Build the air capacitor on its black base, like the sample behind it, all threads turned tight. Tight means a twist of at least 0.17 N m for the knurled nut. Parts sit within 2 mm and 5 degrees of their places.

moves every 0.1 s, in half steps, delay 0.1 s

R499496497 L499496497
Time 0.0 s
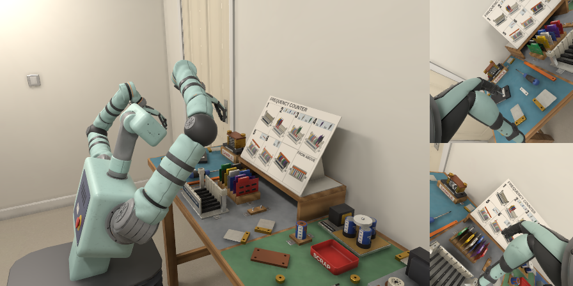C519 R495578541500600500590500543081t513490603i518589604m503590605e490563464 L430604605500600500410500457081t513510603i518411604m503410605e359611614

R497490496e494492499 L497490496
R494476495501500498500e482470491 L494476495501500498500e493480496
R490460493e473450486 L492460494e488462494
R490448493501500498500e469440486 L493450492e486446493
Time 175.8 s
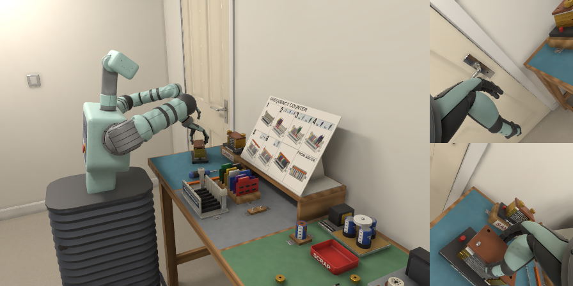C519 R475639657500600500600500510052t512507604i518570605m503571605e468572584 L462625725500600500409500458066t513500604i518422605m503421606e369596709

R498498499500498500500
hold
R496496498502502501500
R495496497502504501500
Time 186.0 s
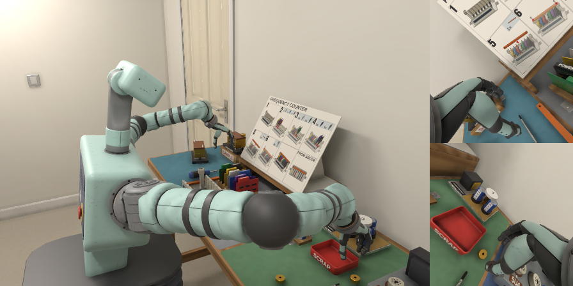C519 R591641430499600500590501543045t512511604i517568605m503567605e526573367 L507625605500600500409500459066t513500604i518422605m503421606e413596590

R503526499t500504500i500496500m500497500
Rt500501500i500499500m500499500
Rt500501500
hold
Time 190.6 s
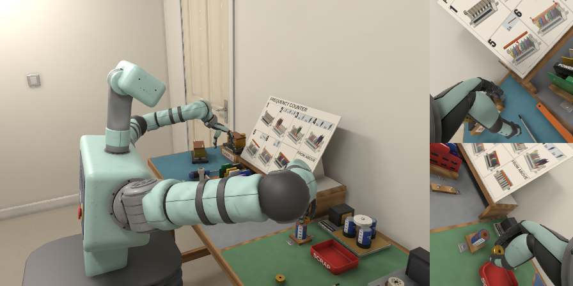C519 R561632470500600500560500580017t513523604i517552605m503554605e531566381 L507625605500600500409500459066t513500604i518422605m503421606e413596590

R422468595500466500500e519490570
R423468594501464503500e515486574
R424468592501466503500e511486577
R425468588502468501500
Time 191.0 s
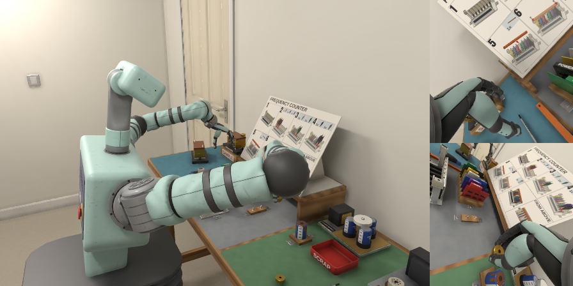C519 R545625491500600500537501593017t513523604i517552605m503554605e534562397 L507625605500600500409500459066t513500604i518422605m503421606e413596590

R435472577503472499500
R453480555500478500500
R472488529500488500500
R488492510502496501500
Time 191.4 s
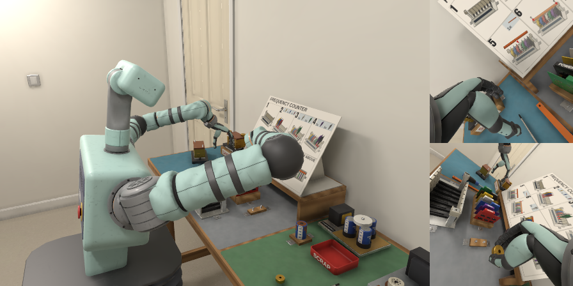C519 R534621504500600499522501598017t513523604i517552605m503554605e535561409 L507625605500600500409500459066t513500604i518422605m503421606e413596590

hold
hold
hold
hold
Rt500516495
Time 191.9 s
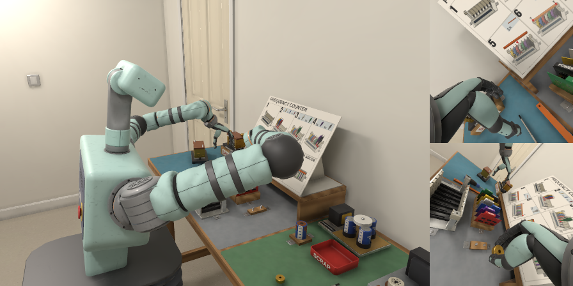C519 R534621504500600500521500598017t513523604i517552605m503554605e535561409 L507625605500600500409500459066t513500604i518422605m503421606e413596590

R500498496
hold
hold
hold
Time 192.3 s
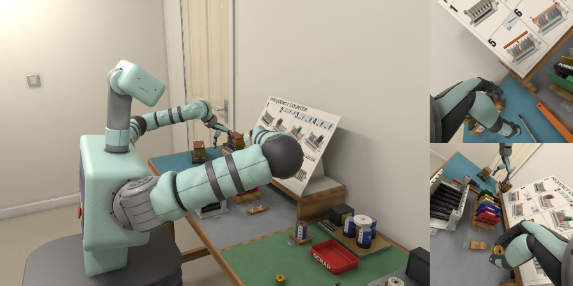C519 R534621504500600500521500598017t512523604i517552605m503554605e535561409 L507625605500600500409500459066t513500604i518422605m503421606e413596590

hold
B500504500
B501510500
B501518500
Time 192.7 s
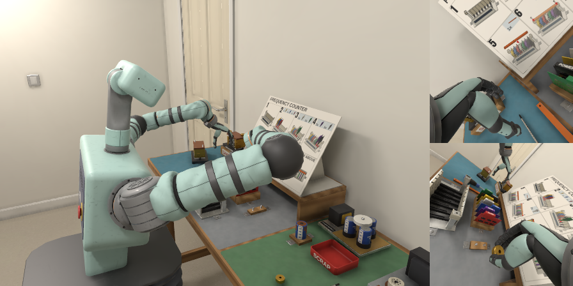C519 R533621505500600500521500598017t512523604i517551605m503554605e534561411 L506624606500600500409500459066t513500604i518422605m503421606e412596592

B501525500
B502532500
B503538501
B503544501
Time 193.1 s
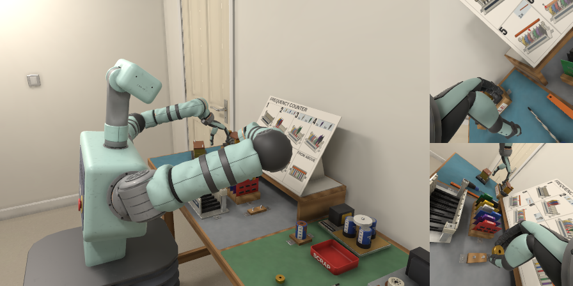C519 R528621518500600500521500598017t512523604i517551605m503554605e529561424 L501625619500600500409500459066t513500604i518422605m503421606e407596605

B503550500
B503555500
B503560500
B504563501
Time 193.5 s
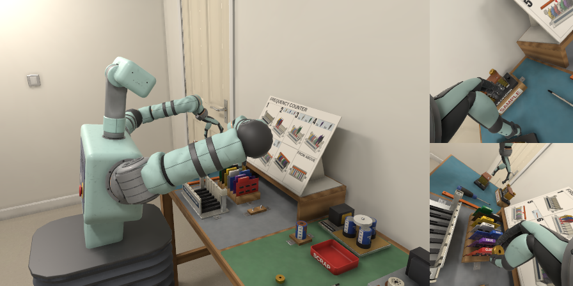C519 R520621541500600500521500598017t512523604i517551605m503554605e521561446 L493625642500600500409500459066t513500604i518422605m503421606e398596627

B504566501
Rt502516495m501493497 B504568501
B504570500
B504570500
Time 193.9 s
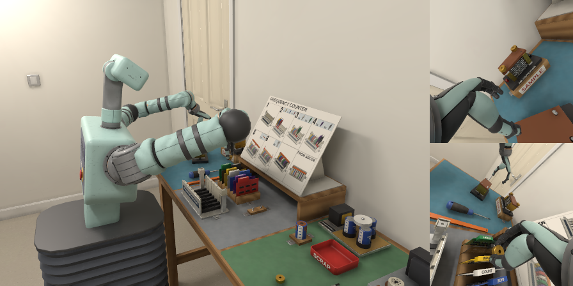C519 R509621569500600500521500598017t512523604i517551605m503554605e510561474 L481625670500600500409500458066t513500604i518422605m503421606e387596655

B504571501
B504570501
B505568500
B504566500
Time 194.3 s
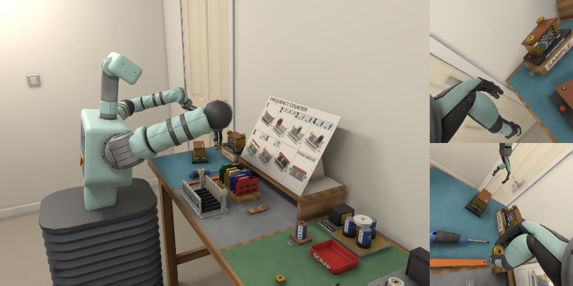C519 R497621599500600500521500598017t512523604i517551605m504554605e499561503 L470625700500600500409500458066t513500604i518422605m503421606e376596684

B504563501
B503558501
B503554500
B503550500
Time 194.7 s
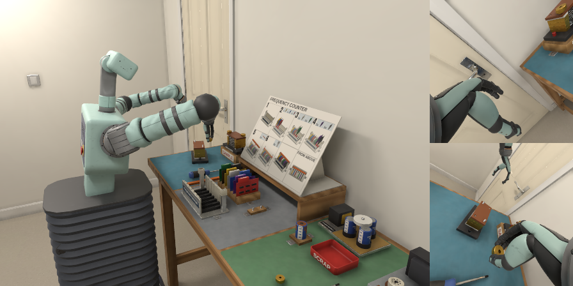C519 R488621623500600500521500598017t512523604i517551605m504554605e489561528 L460625724500600500409500458066t513500604i518422605m503421606e366596708

B503545501
B502538501
B502531500
B502525500
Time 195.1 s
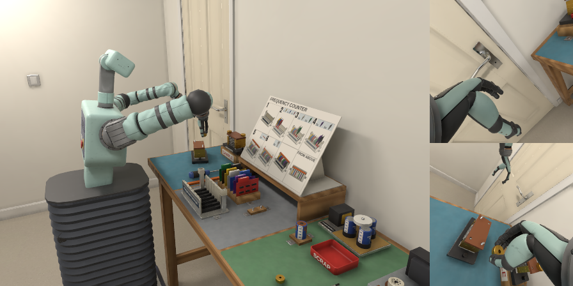C519 R482621640500600500521500598017t512523604i517551605m504554605e483561544 L454625741500600500409500458066t513500604i518422605m503421606e360596725

B501518500
B500510500
hold
hold
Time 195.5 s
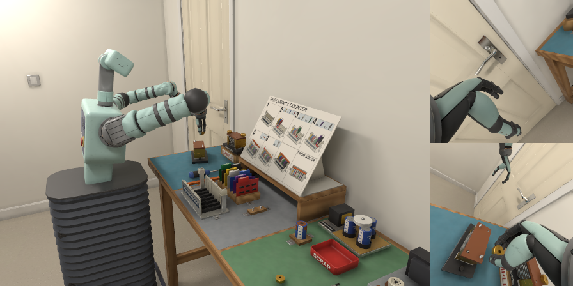C519 R480621645500600500521500598017t512523604i517551605m504554605e481561549 L452625746500600500409500458066t513500604i518422605m503421606e358596730

hold
Rt503516496i500490497m500494498
hold
hold
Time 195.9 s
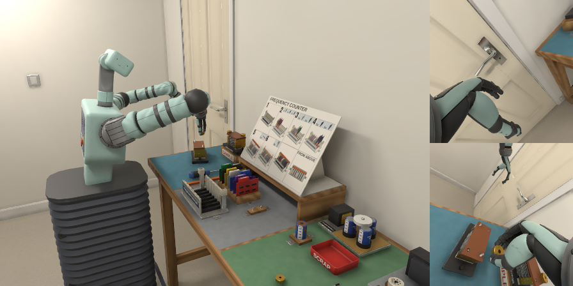C519 R480621644500600500521500598017t513523604i518552605m503554605e481561549 L452625745500600500409500458066t513500604i518422605m503421606e358596729

hold
hold
R499510497
R499526502
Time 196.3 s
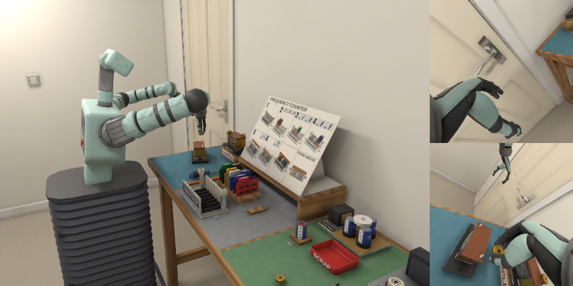C519 R480622644500600500521500598017t514523605i518552606m503554605e481562549 L452625745500600500409500458066t513500604i518422605m503421606e358596729

R499542506500498500500
R501548507
R500540504
R499528502
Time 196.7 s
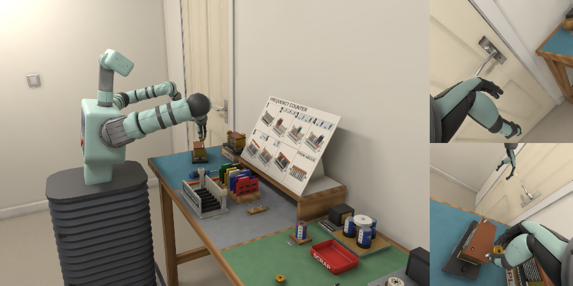C519 R480632646500600500520501598017t514523605i518552606m503554605e483567553 L452625745500600500409500458066t513500604i518422605m503421606e358596729

R498512499t500516495i499489496
hold
hold
hold
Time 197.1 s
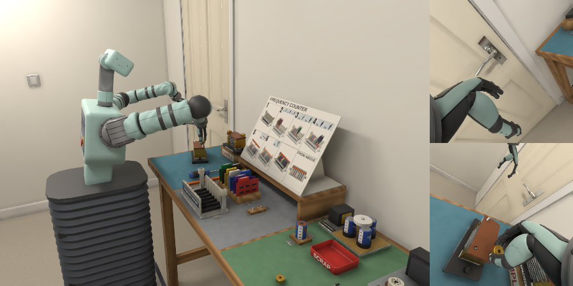C519 R480634646500600500520500598017t513523604i518551605m503554605e483568553 L452625745500600500409500458066t513500604i518422605m503421606e358596729

R499498497501498498500
R501498498
R499500497
R499504497
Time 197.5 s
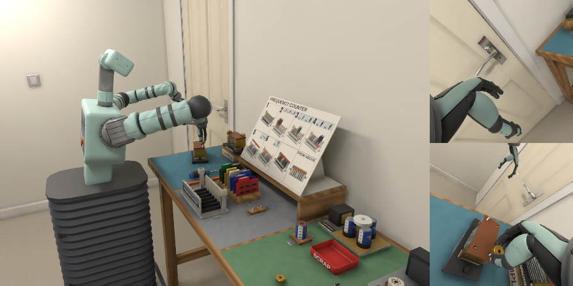C519 R480634647501600500519500598017t513523604i518551605m503554605e483568553 L452625745500600500409500458066t513500604i518422605m503421606e358596729

R499506497
R499506497
hold
hold
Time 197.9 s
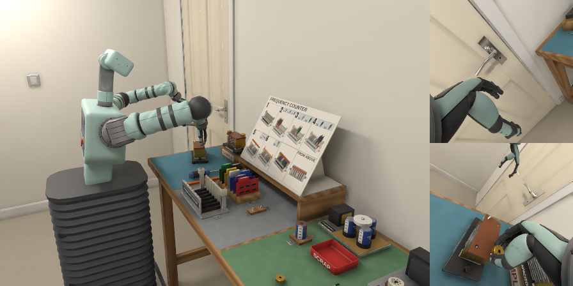C519 R480636647501600500519500598017t513523604i518551605m503554605e484569553 L452625745500600500409500458066t513500604i518422605m503421606e358596729

hold
R497504496
R497508496
R499504497
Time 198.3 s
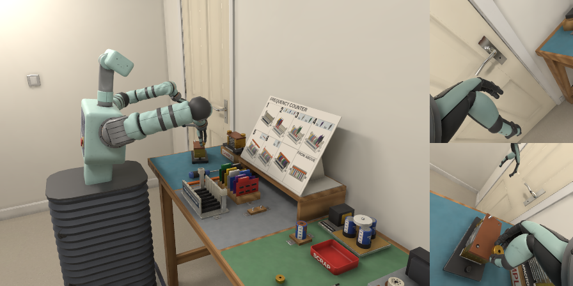C519 R480637646500600500519500598017t513523604i518551605m503554605e484570554 L452625745500600500409500458066t513500604i518422605m503421606e358596729

hold
hold
R500500496500514500500
R502500496500536500500
R503500495500566500500
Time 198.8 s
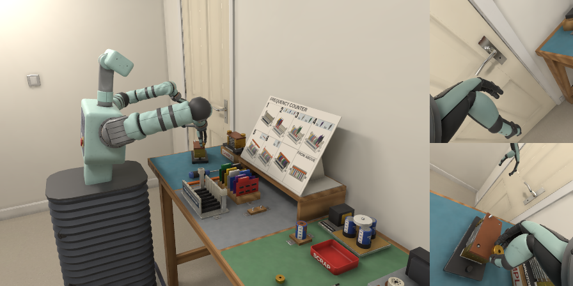C519 R480637646500600500527500596017t513523604i518551605m503554605e483569555 L452625745500600500409500458066t513500604i518422605m503421606e358596729

R504498493500592500500
R504498493502604501500
R503498490502608501500
R503498490500608500500
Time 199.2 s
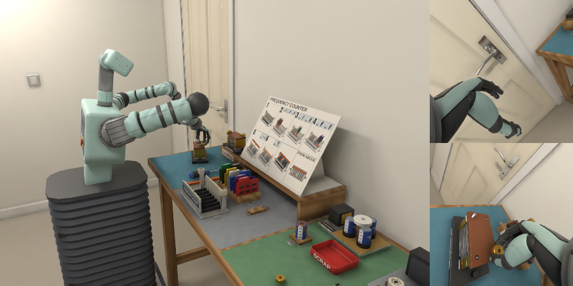C519 R481637647499600501581500558017t513523604i518552605m503554605e480565567 L452625745500600500409500458066t513500604i518422605m503421606e358596729

R501498489498608499500
R500498491498608499500
R500498491498608499500
R498498490498608499500
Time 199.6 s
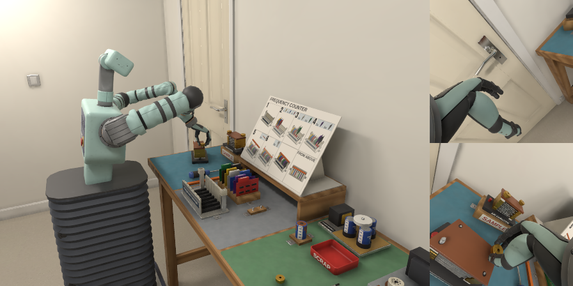C519 R481637646500600501598500481017t515523604i519552605m503553605e472564584 L452625745500600500409500458066t513500604i518422605m503421606e358596729

R496498489500608500500e468530564
R496498491500608500500e471540557
R496498491500606500500
R495498493500606500500
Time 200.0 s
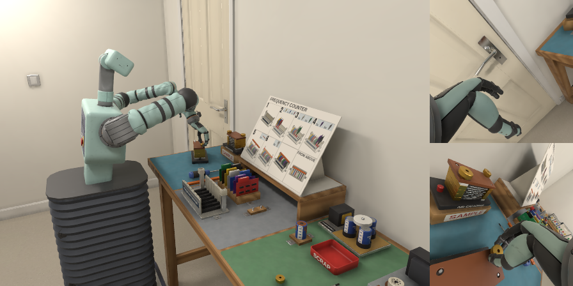C519 R482637646500600501554500416017t515522604i519551605m503552605e466570596 L452625745500600500409500458066t513500604i518422605m503421606e358595729

R495498493500608500500
R494498495500608500500
R494498495501606503500
R493498496502606501500
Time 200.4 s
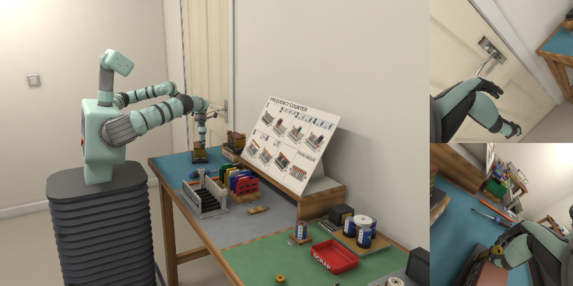C519 R481637645501600500476500403017t514522604i518551605m503553605e463579601 L452625745500600500409500458066t513500604i518422605m503421606e358595729

R495500497500606500500
R495500497499604502500
R495500497502606501500e558552433
R495500497502606501500
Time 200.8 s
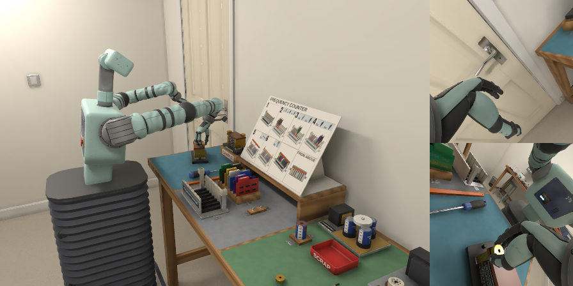C519 R481637645501600499414500449017t513523604i519552605m503553605e471588592 L452625745500600500409500458066t513500604i518422605m503421606e358596729

R497500496502606501500
R498498499502608501500
R500498500503608499500
R500498500503606499500e507592423
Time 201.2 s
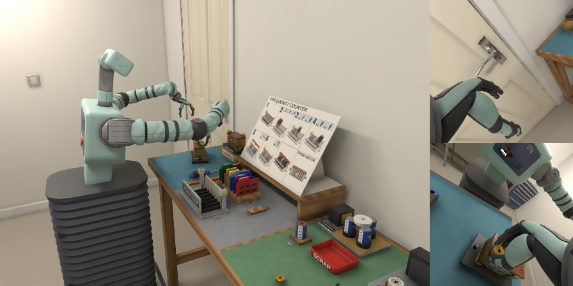C519 R481637645501600499404501527017t513523604i518551605m503553605e480604572 L452625745500600500409500458066t513500604i518422605m503421606e358596729

R501498498504600502500
R503498499504564502500
hold
hold
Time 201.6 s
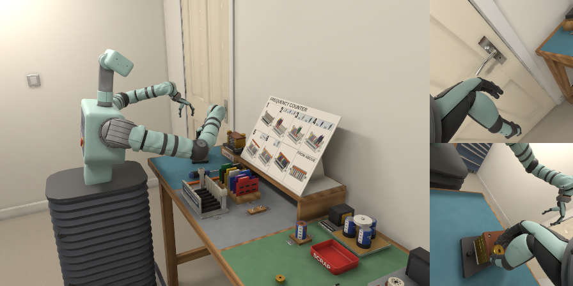C519 R480637646500600500434500575017t512523604i519552605m503554605e480616564 L452625745500600500409500458066t513500604i518422605m503421606e358596729

hold
Rt501508498i499494498m501496499
R502498496501494498500t499500500i500499500m500499500
R502498496501480498500t500499500i500501500m500501500
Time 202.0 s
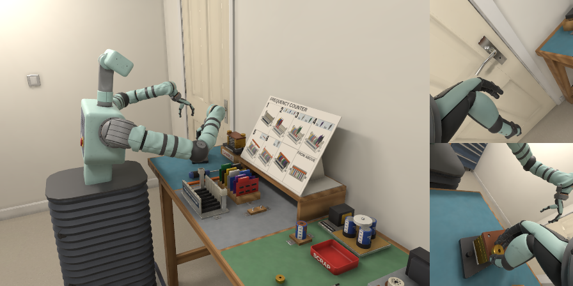C519 R480637646499600500433500575019t512523604i519553606m503555606e480616564 L452625745500600500409500458066t513500604i518422605m503421606e358596729

R502498496501464498500t500498500i500501500m500502500
R502498496501432498500t500498500i500502500m500502500
R500496496501400498500t500497500i500502500m500503500
R499496497500388500500i500503499m500504499
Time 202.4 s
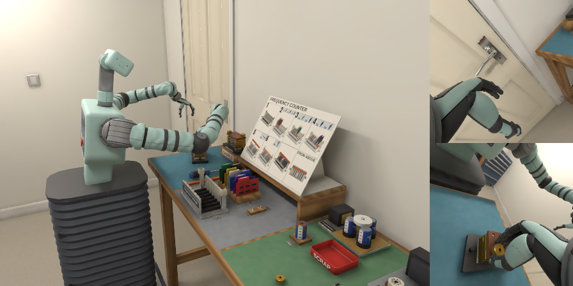C519 R481638645500600500406500534024t512520604i519556606m503557606e480604573 L452625745500600500409500458066t513500604i518422605m503421606e358596729

R497494496500386500500
R497494496501384498500i500504500m500502500
R497494496501384498500i499503500
R497494496501386498500
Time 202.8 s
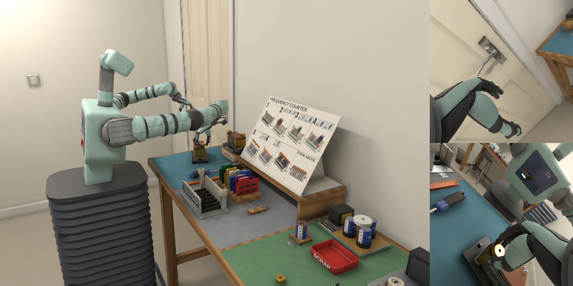C519 R481638645499600500413500450029t512519604i519559605m503560605e470586594 L452625745500600500409500458066t513500604i518422605m503421606e358596729

R498494495501386498500
R499496493499384497500
R499498493498384499500
R498500495498384499500e502466492
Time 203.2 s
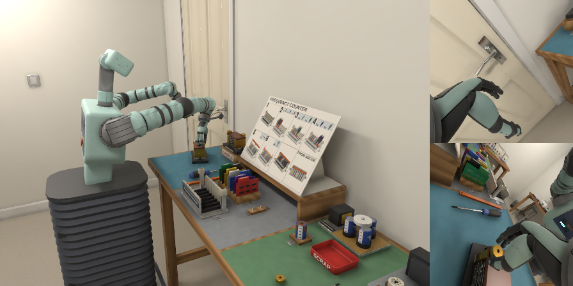C519 R481637645500600500483500402029t512519604i518560605m503560606e463577601 L452625745500600500409500458066t513500604i518422605m503421606e358596729

R498498495500386500500
R497498496500386500500t500501500
R499496497500386500500
R499496497502388501500
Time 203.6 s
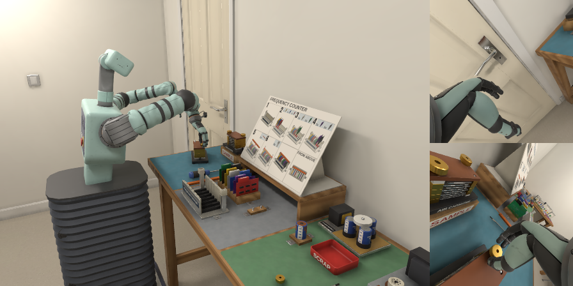C519 R482637645500600499565500424030t513518605i518560605m503560606e467568594 L452625745500600500409500458066t513500604i518422605m503421606e358596729

R497496496502388501500t500502500e537482440
R497498496500388500500
R499498497500388500500t500501500
R498498499502388501500
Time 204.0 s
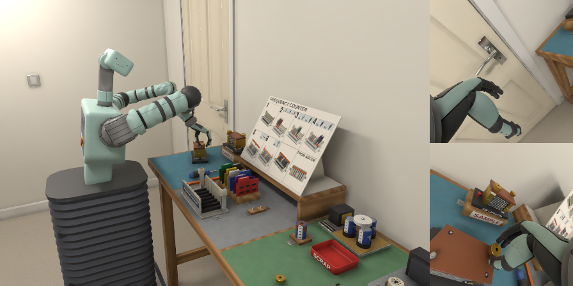C519 R481637645500600500600500500029t513519605i518560605m503560606e475563579 L452625745500600500409500458066t513500604i518422605m503421606e358596729

R498498499502388501500
R499498497500386500500
R499498497499386502500
R499498497501390503500
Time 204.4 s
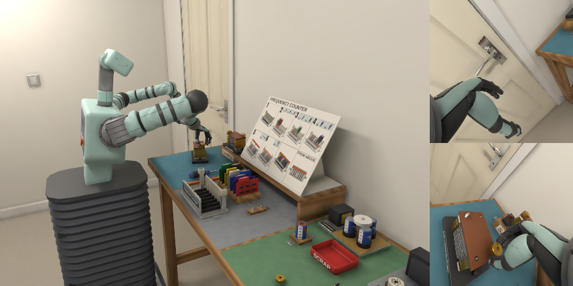C519 R481637645501600499564500577029t513519605i518560605m503560606e482566560 L452625745500600500409500458066t513500604i518422605m503421606e358596729

R499498497501398503500e514526451
R501496498502434501500
R503496499
R501498498501498503500
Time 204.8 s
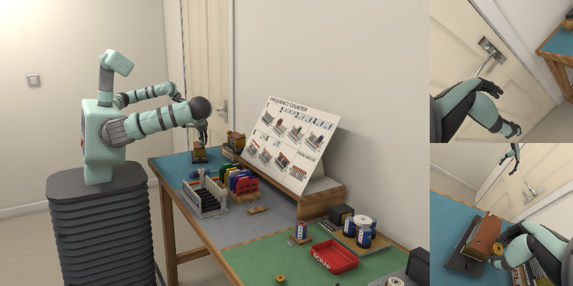C519 R481637645501600500519500598029t513519605i518560605m503560606e484569553 L452625745500600500409500458066t513500604i518422605m503421606e358596729

hold
hold
Rt500502500i500498500m500497500
Rt500505500i500495500m500494500
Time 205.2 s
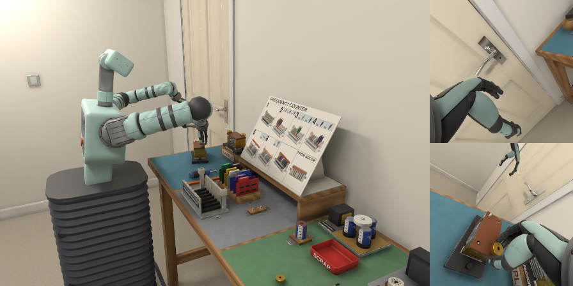C519 R481637645500600500519500598028t513520605i518560605m503560606e484569553 L452625745500600500409500458066t513500604i518422605m503421606e358596729

R498498499500502500500
Rt500505500i500501500m500494500
Rt500502500i500501500m500494500
R497496496500504500500t500503499i500497499m500499499
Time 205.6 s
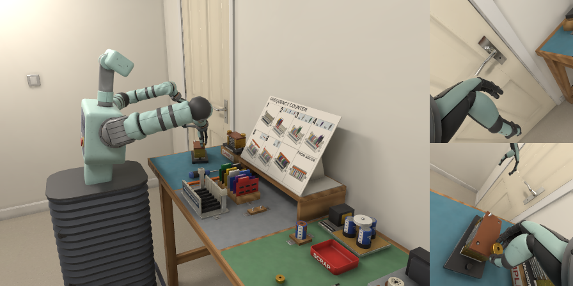C519 R481637646500600500520500598021t513523605i518559605m503554606e484569553 L452625745500600500409500458066t513500604i518422605m503421606e358596729

R499496497500516500500t500508497i500493498m500497498
R499498497500532500500t500509498i500493499
R497498496500566500500t501510497i499493499m501496498
R499498497500598500500t502511497
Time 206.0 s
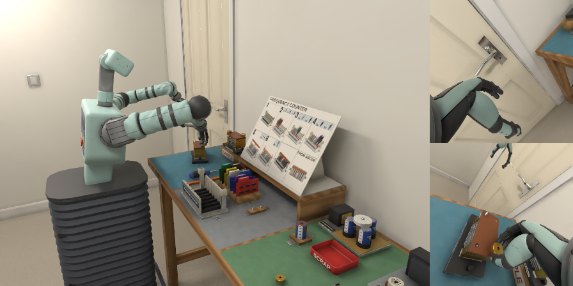C519 R481637646499600499547501589018t512525604i518557605m503554605e483568556 L452625745500600500409500458066t513500604i518422605m503421606e358596729

R499498497501612498500t502511497i499492498
R499496497501614498500t502513496i499491497
R501496498500616500500t502515495i499490497m500495498
R502496496498616499500
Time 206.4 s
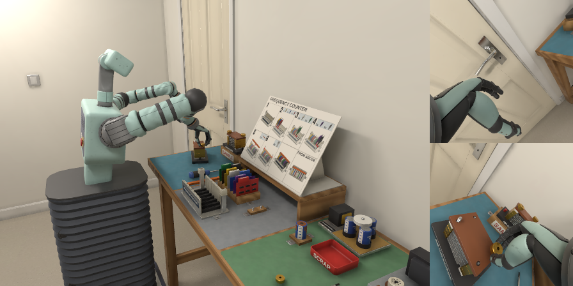C519 R481638646499600501597501523018t512524604i518555605m504553605e477564573 L452625745500600500409500458066t513500604i518422605m503421606e358596729

R500496496498616499500t503516495m500496499
R500496496498616499500t503517495i500492498m500497499
R501496494498616499500
R501498494500616500500e468536560
